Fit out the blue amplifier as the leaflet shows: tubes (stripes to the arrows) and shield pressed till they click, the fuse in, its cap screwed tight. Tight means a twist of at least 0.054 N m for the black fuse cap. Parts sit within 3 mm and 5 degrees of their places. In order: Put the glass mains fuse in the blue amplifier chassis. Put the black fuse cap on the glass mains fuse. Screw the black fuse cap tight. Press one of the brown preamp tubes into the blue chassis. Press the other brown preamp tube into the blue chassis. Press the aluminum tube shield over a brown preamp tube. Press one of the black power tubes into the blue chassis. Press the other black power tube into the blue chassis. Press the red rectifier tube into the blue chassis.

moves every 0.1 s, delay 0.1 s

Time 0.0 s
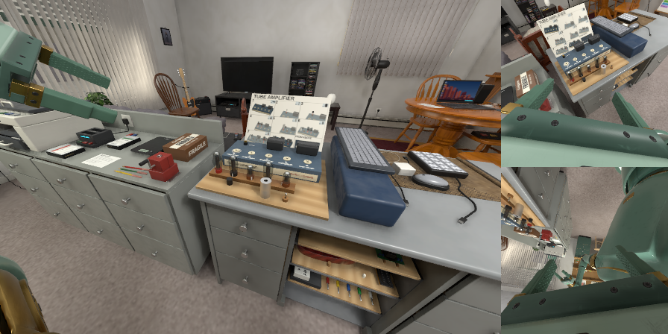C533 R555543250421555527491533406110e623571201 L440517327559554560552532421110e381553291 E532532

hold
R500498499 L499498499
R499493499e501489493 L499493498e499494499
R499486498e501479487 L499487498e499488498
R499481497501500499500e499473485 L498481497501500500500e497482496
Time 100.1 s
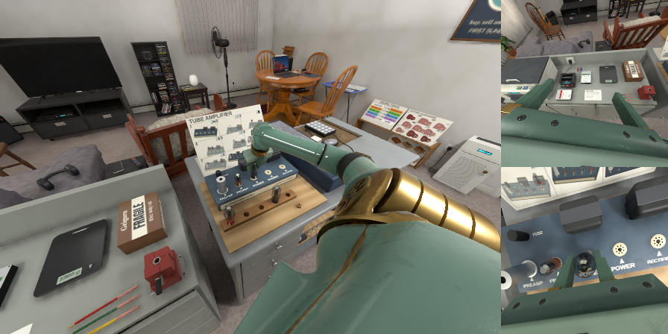C540 R505626389485594529587499548035e574578335 L375516194448554566586532540110e412548121 E450540

hold
R501503499
R501506499
R500508500
R500508500
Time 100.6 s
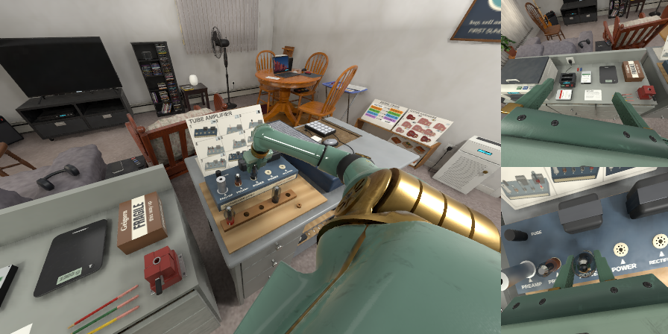C540 R505627389484594529587499548035e574579334 L375516194448554566586532540110e412548122 E450540

R500509500
R500511500e498508497
R500512500
hold
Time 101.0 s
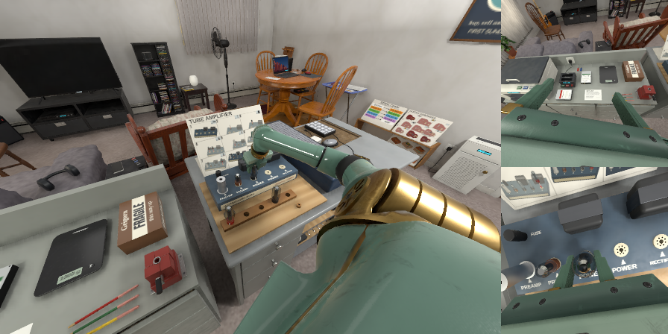C540 R505627389484594530587499548035e574579334 L375516194448554566586532541110e412548122 E450540

R500507500
R500503500
R500500500
R500497500
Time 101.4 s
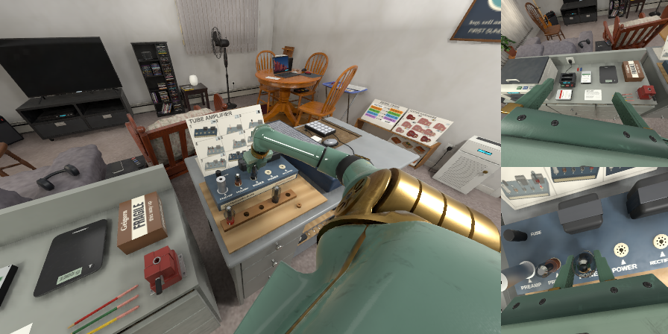C540 R505627389484594530587499548035e574579334 L375516194448554566586532540110e412547121 E450540

R500496500
hold
hold
R500496500500500499519
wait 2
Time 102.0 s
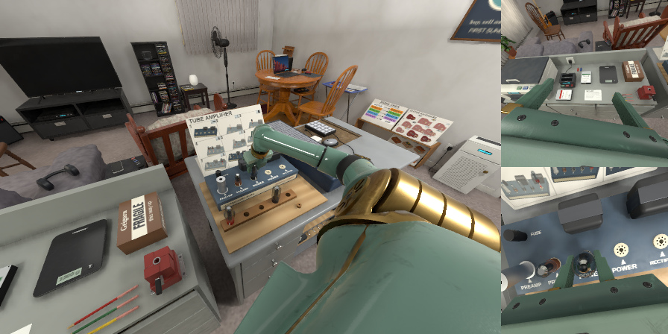C540 R505627389484594530587499548037e574579334 L375515194448554566586532540110e412547121 E450540

R501500499
hold
hold
hold
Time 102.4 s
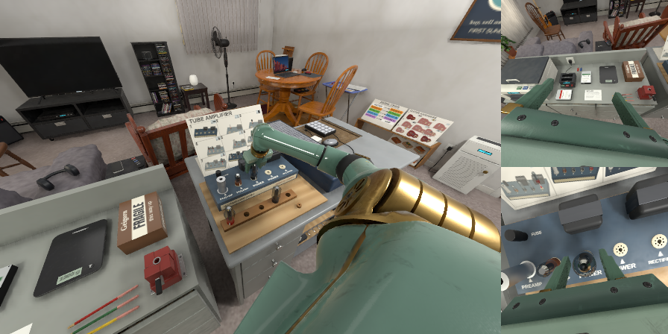C540 R505626389485594529587499548054e574579334 L375516194448554566586532540110e412547121 E450540

R501495498
R502490496
R504485494500499500500
R506481491499497500500
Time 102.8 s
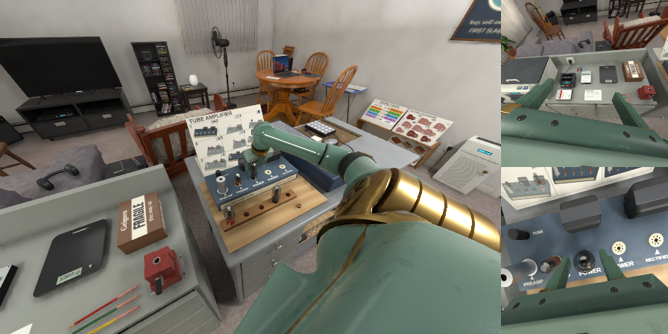C540 R506623387485594530587498549054e576576335 L375516194448554566586532540110e412547121 E450540

R510482488499493499500
R513485486499490499500e520479497
R516492484498486499500
R517497483498484498500
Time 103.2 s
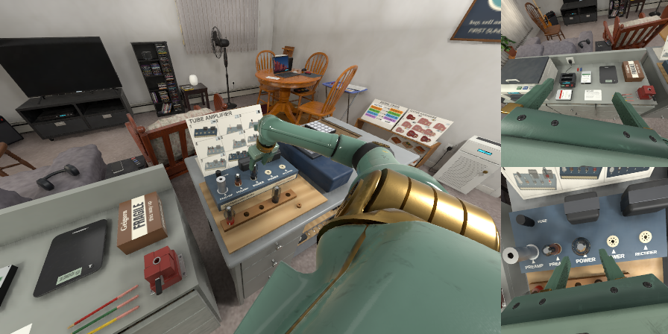C540 R511617382482595526579498561054e585567334 L375516194448554566586532540110e412547121 E450540

R516500483498482498500
R516500483498482498500
R518501484499483499500
R519501484499483499500
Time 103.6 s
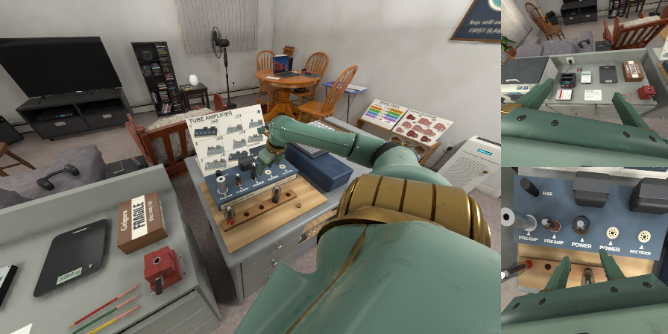C540 R517617375479596519564498577054e590566330 L375516194448554566586532540110e412547121 E450540

R519501484499482499500
R518502484499482499500
R518504484499483500500
R518506484499483500500
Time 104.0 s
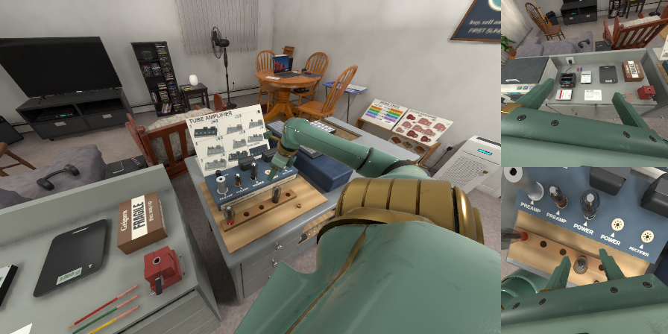C540 R526617368475596512539499592054e597575319 L375516194448554566586532540110e412547121 E450540

R516508485500484500500
R513510487500485501500
R508512490499489501500
R505514493500492500500
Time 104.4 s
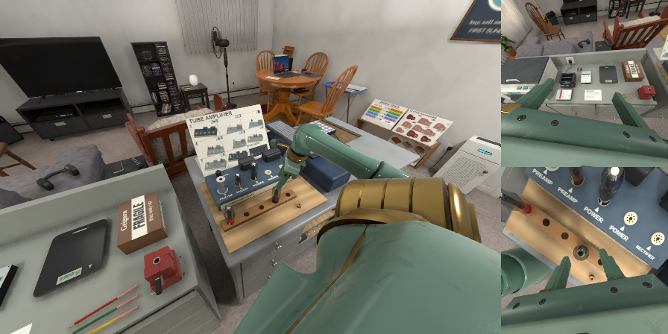C540 R531621363472596506520499598054e599580312 L375516194448554566586532540110e412547121 E450540

R501512496
R499509499500499500500
hold
hold
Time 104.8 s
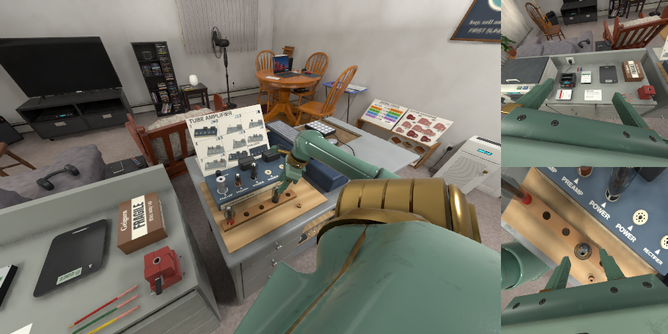C540 R531625361471596505515500599054e599583310 L375516194448554566586532540110e412547121 E450540

hold
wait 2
R499503500
R497508500500500500496
R494514499
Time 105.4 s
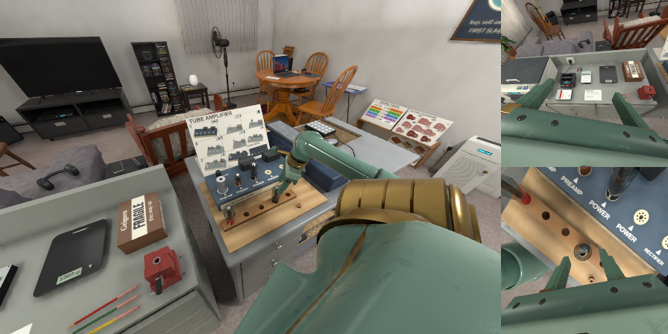C540 R531626362471596505515500599054e599583310 L375516194448554566586532540110e412547121 E450540

R493519499499500501500e492512498
R494520500e491513497
R495517501500500500500
R496512501
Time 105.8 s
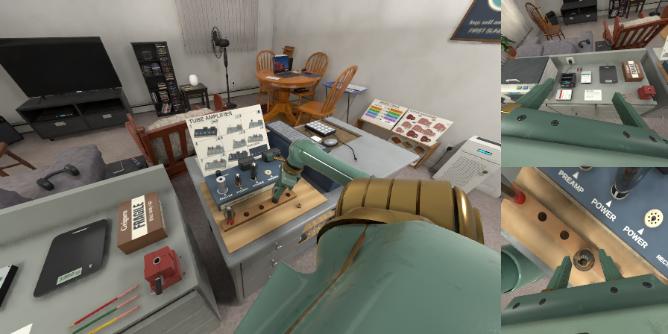C540 R528634362471596504515501599050e596588309 L375516194448554566586532540110e412548121 E450540

R498507500
hold
hold
R500500499500500500460
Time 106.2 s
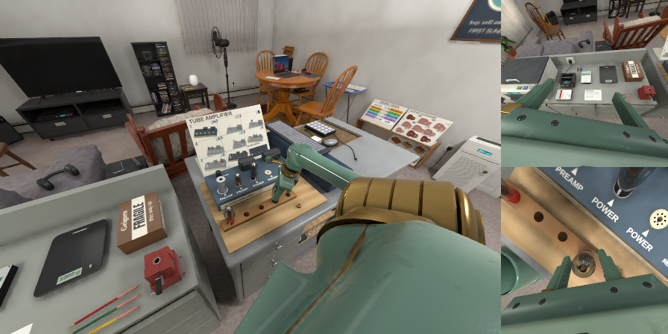C540 R527637362471596504515500599050e594589309 L375516194448554566586532540110e412548121 E450540

R500500499500500500460
R500500500500500500461
hold
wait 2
R500497500
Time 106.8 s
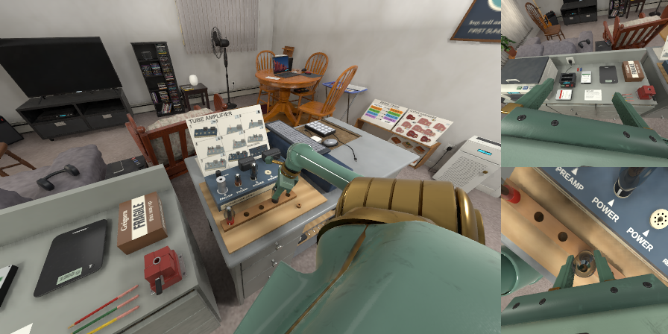C540 R527637362471596504515500599035e594589309 L375516194448554566586532540110e412548121 E450540

R500494500
R500490501500502500500
R500488502499505500500
R500487505499508499500
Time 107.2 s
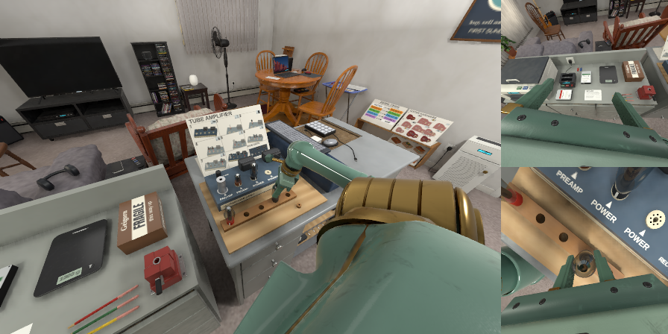C540 R527634362471596504517500599035e595588310 L375516194448554566586532540110e412548121 E450540

R499487508498512498500
R499489510497515497500
R499491511497517497500e497490514
R499492512498518498500
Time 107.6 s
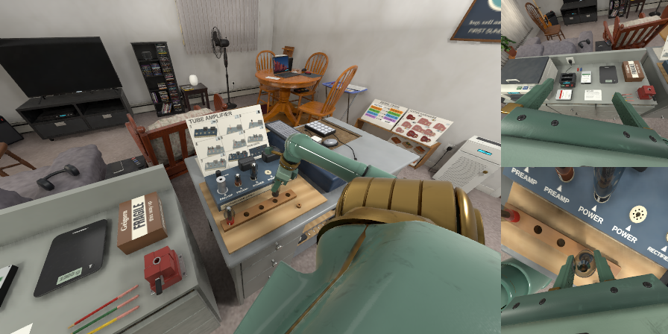C540 R527630366476597506535503594035e595583315 L375516194448554566586532540110e412548121 E450540

R499492512499519498500
R499491512499519498500
R499492512499519498500
R498493512499518498500
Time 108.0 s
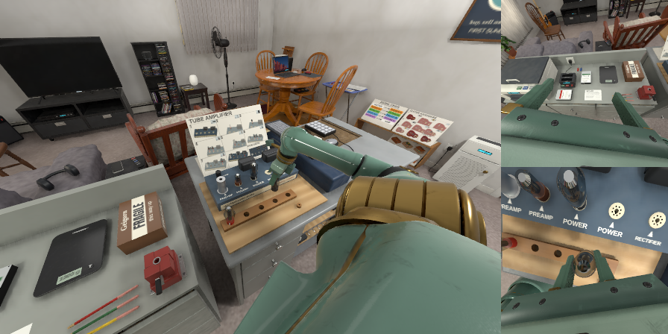C540 R526626371481598510560503580035e594578320 L375516194448554566586532541110e412547121 E450540

R498492512499518498500
R499493512499519499500
R499494513500519499500e494488511
R499494513501519499500e493488511
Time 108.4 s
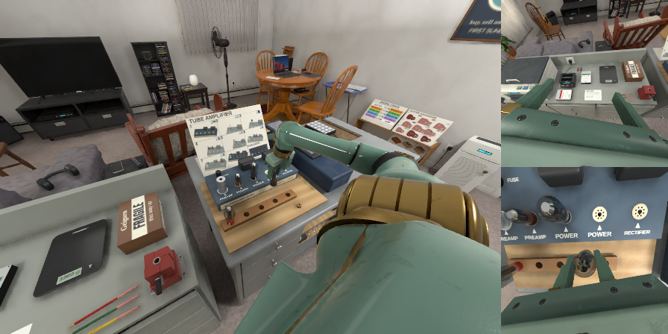C540 R526623377488598514582502558035e591570327 L375516194448554566586532541110e412547121 E450540

R499493513501518499500e493486512
R499494512501518499500e493485512
R498494513501519499500e492487511
R498494513501519500500e491490510
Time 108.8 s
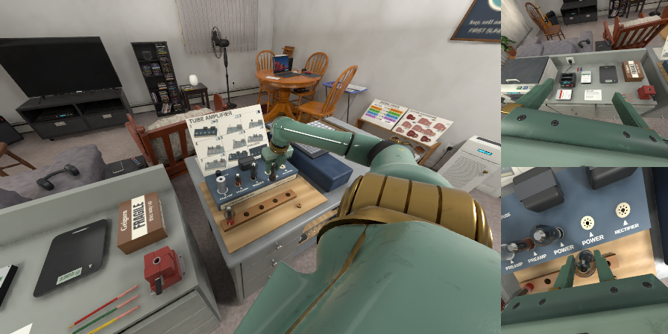C540 R525621382495598518594499533035e588564332 L375516194448554566586532540110e412547121 E450540

R499494513502519500500e491495508
R499495513502518500500e490503506
R499495513502518500500
R499497513502519500500
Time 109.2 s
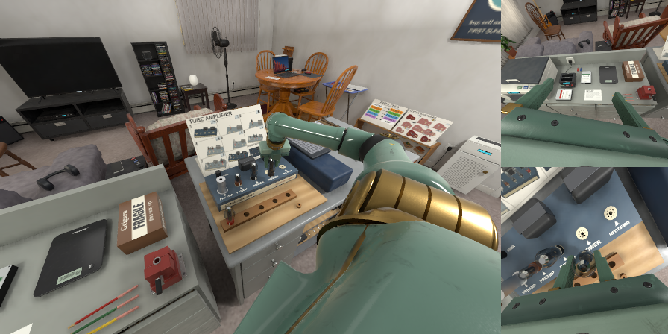C540 R524619388500598521600498506035e584564335 L375516194448554566586532541110e412548121 E450540

R499497513503519500500
R499497514504518500500
R499498513504518500500
R498500512503517500500
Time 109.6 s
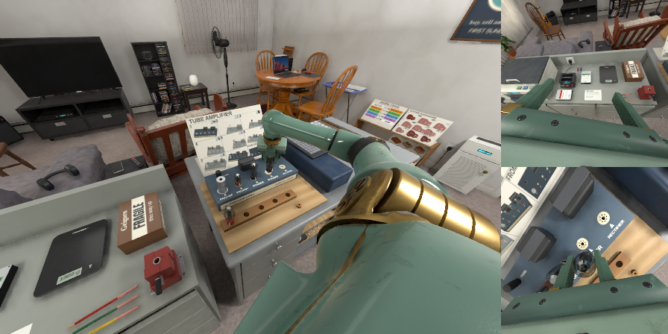C540 R524618394507597525598499478035e578568337 L375516194448554566586532540110e412548121 E450540

R498502511503515500500
R499505508503511500500
R500507505502508500500
R500507502501504500500
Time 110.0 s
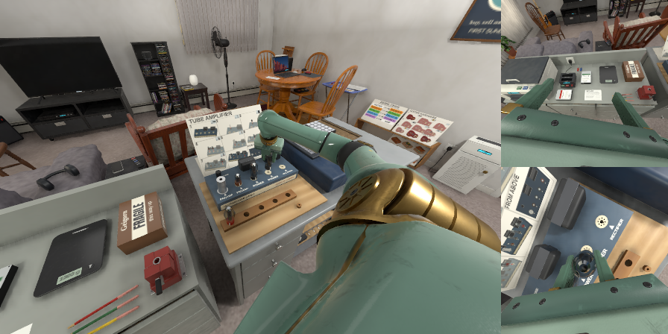C540 R523620398511596526592500461035e574571338 L375516194448554566586532540110e412548121 E450540

R501506501
hold
R500501500
hold
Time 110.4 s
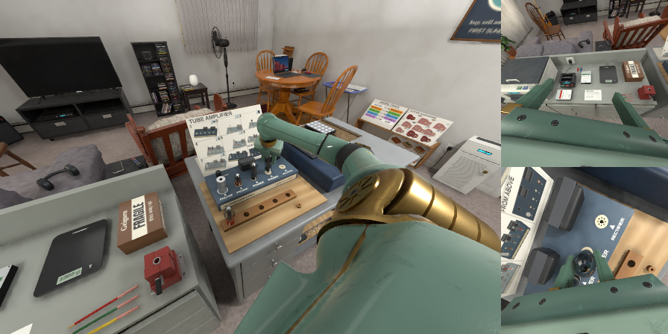C540 R523622398511596527592500460035e573572338 L375516194448554566586532540110e412548121 E450540

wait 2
R501501501500501500500
R502503501
R502503501501501500500
R501502500
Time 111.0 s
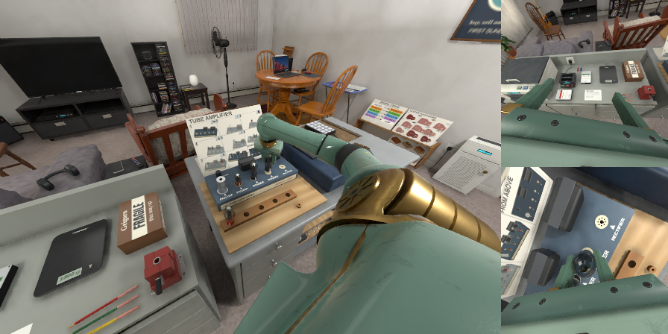C540 R523623398512596526591500459035e573573338 L375516194448554566586532540110e412548121 E450540

R501502500
R500503500
R500504500
R500503500
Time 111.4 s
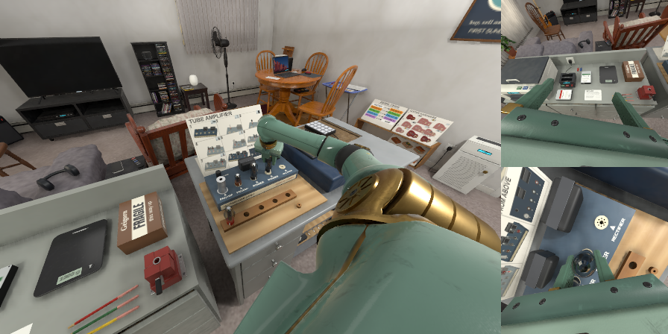C540 R524624398512595527591500459035e573573338 L375516194448554566586532540110e412548121 E450540

R500501500500500501500
hold
hold
R500503500
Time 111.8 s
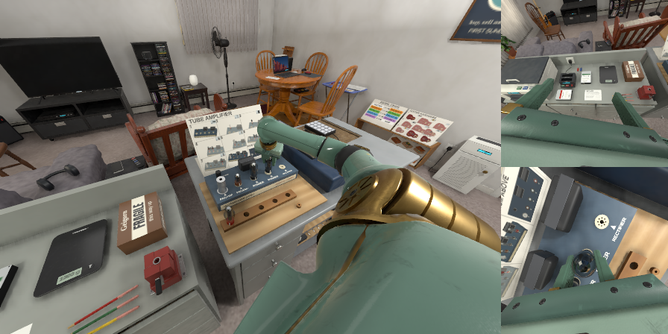C540 R524625398512596527591501459035e573574337 L375516194448554566586532540110e412548121 E450540

R500507500
R500508500
R500507500
R500508500
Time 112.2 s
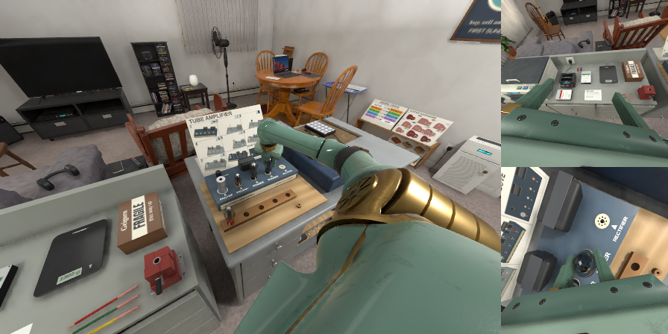C540 R524627399512596527591501459035e573574337 L375516194448554566586532540110e412548122 E450540

R500510500
R500511500
hold
R500506500
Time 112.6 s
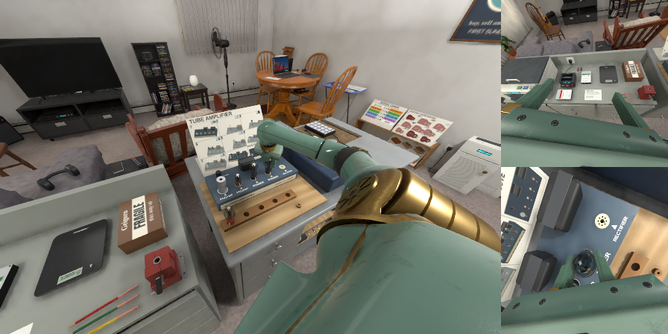C540 R524628399512595527591500459035e573575338 L375516194448554566586532541110e412548122 E450540

R500502500
R500499500
R500496500
R500495500
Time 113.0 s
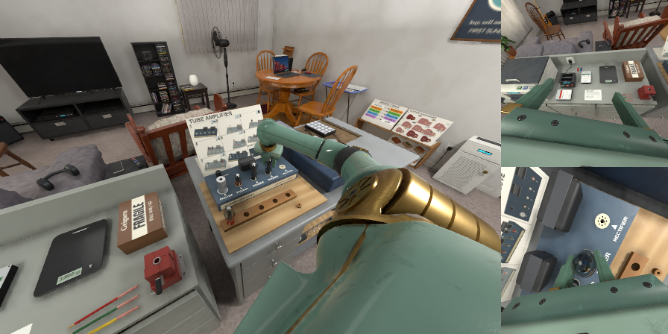C540 R524627398512595527591500459035e573574337 L375516194448554566586532540110e412548121 E450540

hold
hold
R500495500500500501519
hold
hold
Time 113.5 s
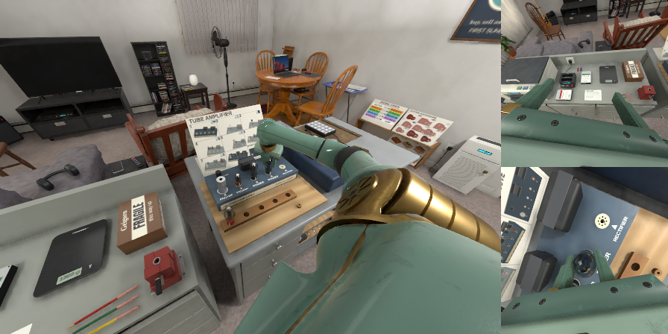C540 R524626399512595528591501459054e573574337 L375516194448554566586532540110e412547121 E450540

R500501499499500500500
hold
hold
hold
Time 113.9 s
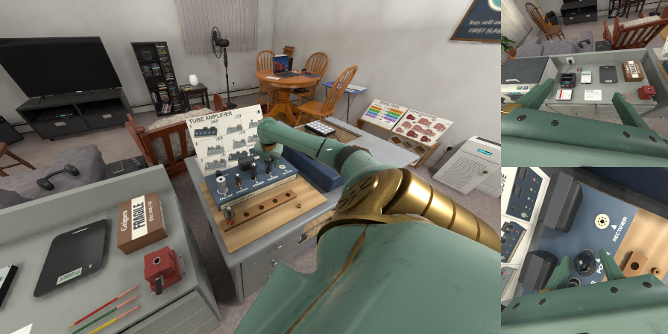C540 R524626398512596527591501459054e573574337 L375516194448554566586532540110e412548121 E450540

hold
R500495499
R499489496
R497482491500499500500
R495478484500497500500e508490500
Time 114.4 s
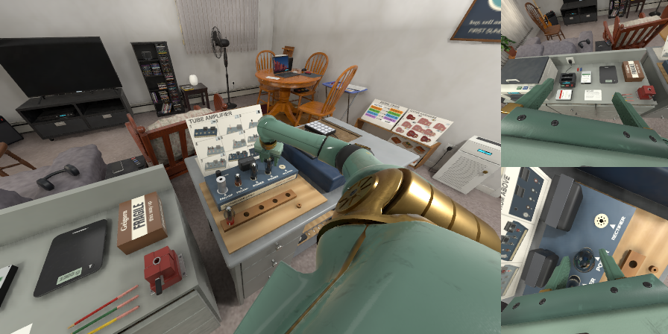C540 R523622397511596527591501459054e574572338 L375516194448554566586532540110e412548121 E450540

R493475475500494500500
R490476466500492500500
R488480459500490500500
R486485453499488500503
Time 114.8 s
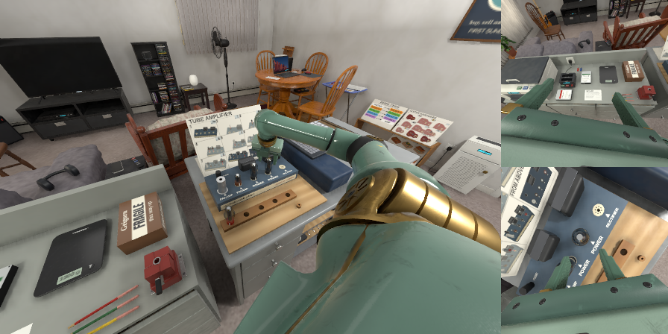C540 R519613383508595529595501470054e580564337 L375516194448554566586532541110e412548121 E450540

R484490451499486500500
R482493450500486500500
R481497450500487500500e499505500
R479500451500487500503
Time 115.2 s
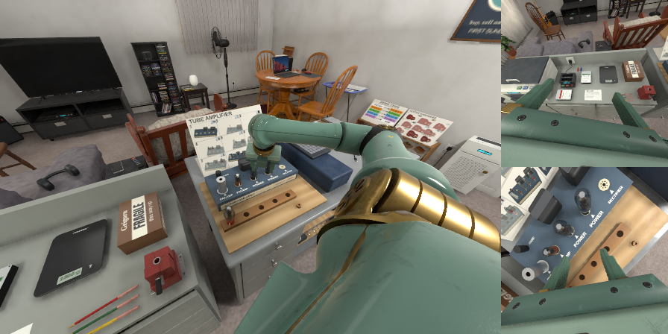C540 R512609363502595531599501489057e583560337 L375516194448554566586532541110e412548122 E450540

R476503453500486500500
R473505456500486500500
R469510459501486500500
R466515463501487500500
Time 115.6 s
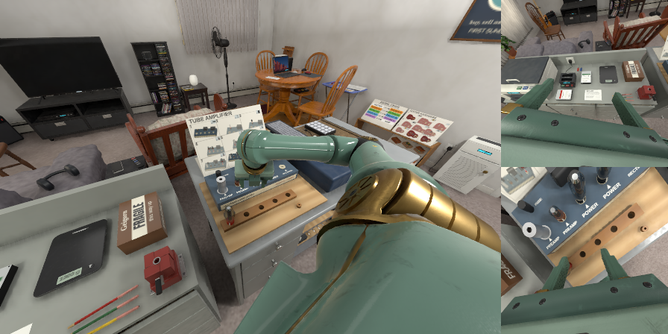C540 R501611344496595532600501509060e574571338 L375516194448554566586532541110e412547121 E450540

R465518468501488500500e462539497
R467520474502489500500e464537492
R474521482502491500500e474530490
R482519489501494500500e484523489
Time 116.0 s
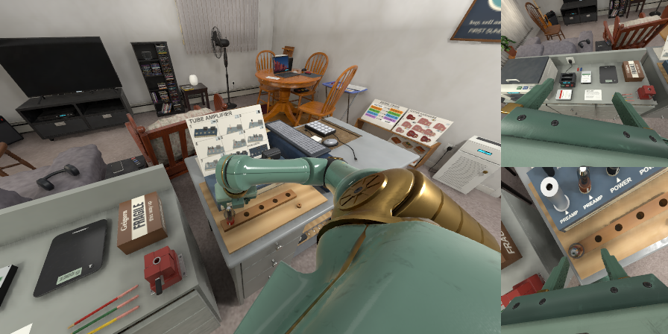C540 R487619333491594533597501525060e559586336 L375516194448554566586532541110e412547121 E450540

R490515495500496500500
R496509500
R499504501
R500501500
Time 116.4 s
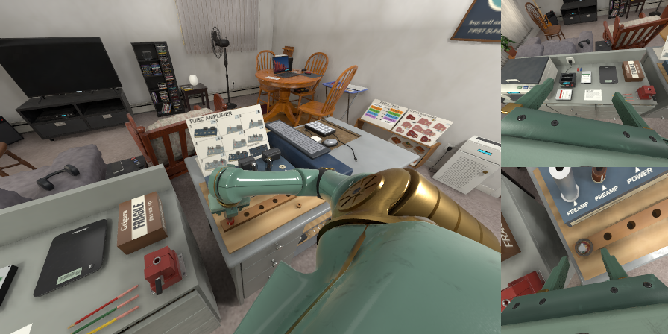C540 R485624332490594533596500528060e557590333 L375516194448554566586532540110e412547121 E450540

hold
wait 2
R500503501
R500507503500500500497
R499513505
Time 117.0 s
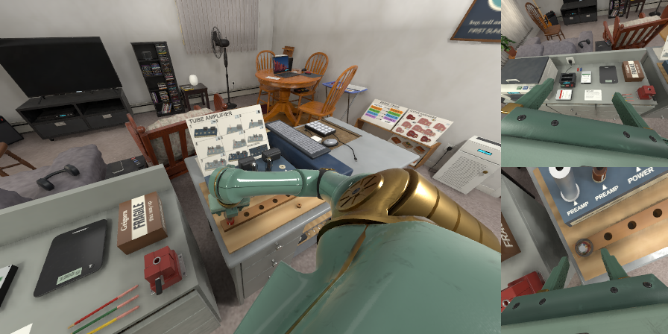C540 R484625332490594533596501528059e558591332 L375516194448554566586532540110e412547121 E450540

R498517507501500500500
R498521508
R498522508
R498519507
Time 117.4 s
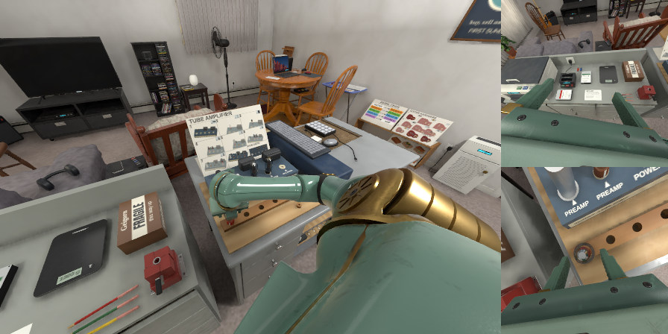C540 R484631335490594534596500528057e559594330 L375516194448554566586532540110e412547121 E450540

R499515506
R499510504
R500505502
R500502500
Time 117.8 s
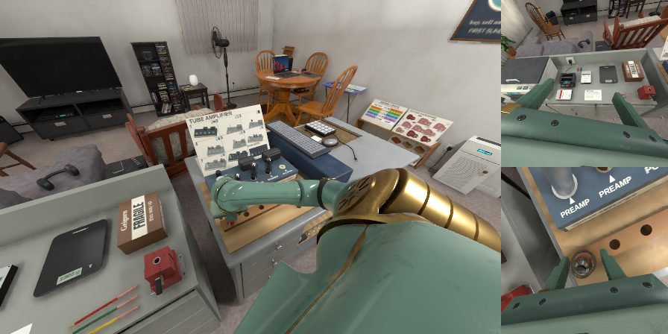C540 R483638337490594534596500528057e560596328 L375516194448554566586532540110e412547121 E450540

hold
hold
R500500500500500500460
R500500500500500500460
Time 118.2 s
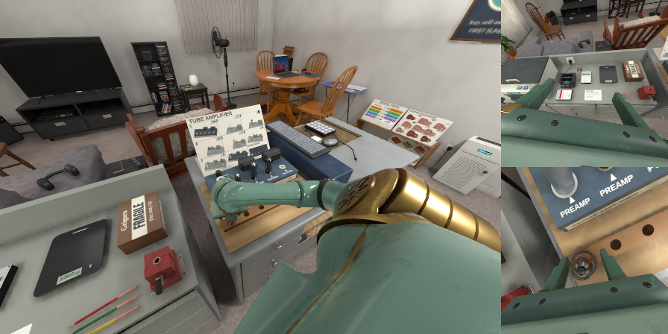C540 R483639337490594534596500528057e560596328 L375516194448554566586532540110e412547121 E450540

R500499500500500500460
R501499500500500500490
R501499500500500500490
R500500500500500500490
hold
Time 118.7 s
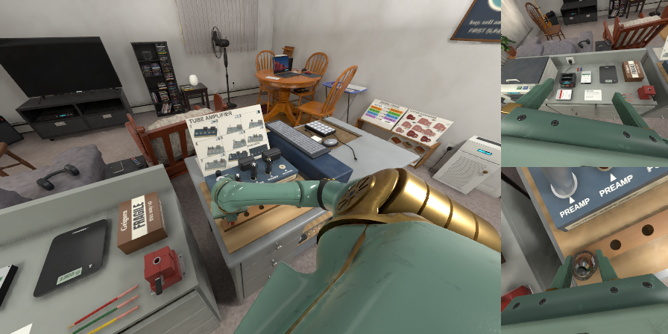C540 R483639338490594534596500528041e560596328 L375516194448554566586532540110e412547121 E450540

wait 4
R501497500
R501493500
R504488502500499500500
R508483505500498500500
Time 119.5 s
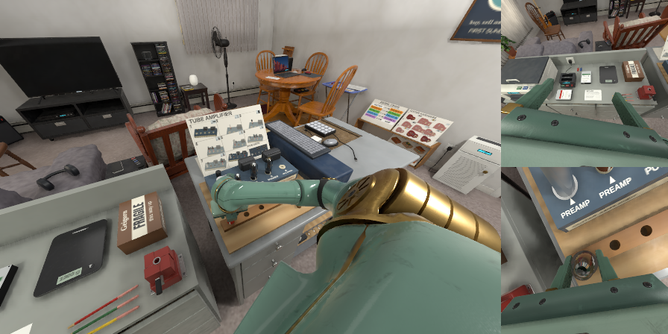C540 R483637338490594534596500529041e560595329 L375516194448554566586532540110e412547121 E450540

R515476510500497500500
R522471516500495500500
R528469520499493500500e534464511
R533468523499492500500
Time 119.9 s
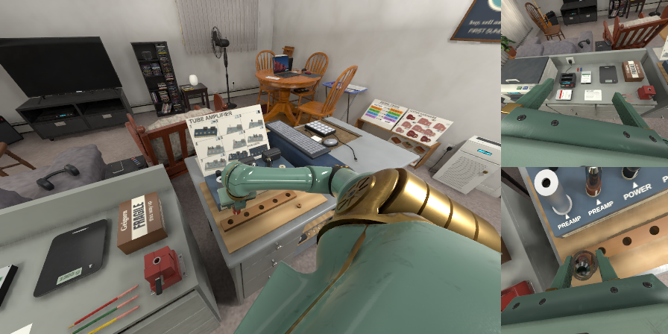C540 R490627343487594533594500534041e567587332 L375516194448554566586532540110e412548121 E450540

R535469525499492500500
R536472526500492499500
R529480524500493499500
R521488520500494500500e508404503
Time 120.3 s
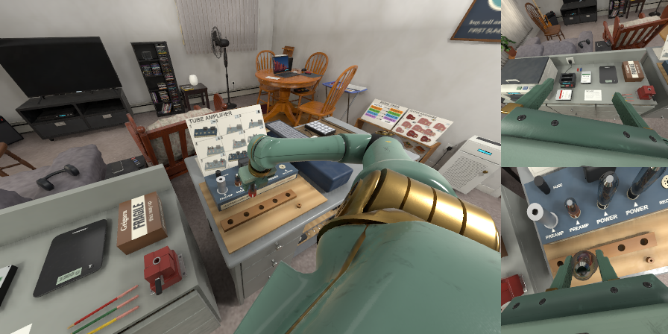C540 R506615354484594530589500546041e586553336 L375516194448554566586532540110e412548121 E450540

R519491519500494500500e499412498
R524492524500494500500
R533495531500493501500
R538498537500492501500
